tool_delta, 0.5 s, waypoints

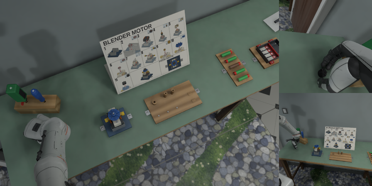R -430 1102 243, 0 100 0, -93 0 37, 38, tips 21 37 176, 33 96 178, 9 97 178, -14 57 94, -30 56 85. Base. Camera 1928, 0 92 40, 100 0 0

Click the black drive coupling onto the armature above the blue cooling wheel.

R500500504500499500490t500505500i500495500m500495500r500500501l500500500 B500500500
